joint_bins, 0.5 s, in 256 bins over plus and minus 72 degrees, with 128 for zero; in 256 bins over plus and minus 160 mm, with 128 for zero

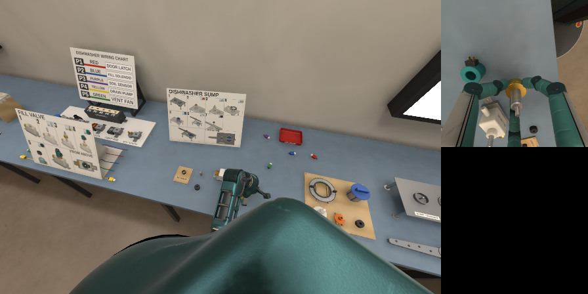R joints 64 4 97 -28 -76 -131, 200 -348 875, 2 4 -100, 37 93 4, 30, tips 0 -20 151, 21 12 151, -23 13 152. Torso joints 793. Base. Head -49 54. Camera 78 -55 1678, 38 -44 -81, -75 -66 0

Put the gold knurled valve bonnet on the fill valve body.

120 139 133 142 124 97 26 128 135 123 120 124 120 135 124 119 128 128 128 128 128 128
